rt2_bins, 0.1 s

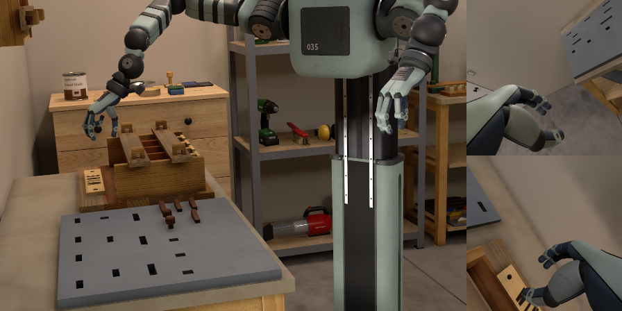R 480 -495 182, -1 -1 -100, 87 -50 -1, 44, tips 13 12 105, 20 68 105, 5 68 105, -9 34 55. L 473 346 269, 0 0 -100, -98 19 0, 35, tips 13 -16 104, 20 -63 105, 5 -63 105, -8 -34 55. Base. Camera 1725 906 540, -77 -59 -23, -60 80 -5

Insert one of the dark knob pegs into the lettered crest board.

0 135 145 128 128 128 137 131 128 130 128 128 127 128 128 128 128 128 128 128 128 128 128 128 128 128 146 128 128 128 128 128 128 128 128 128 128 128 128 128 128 128
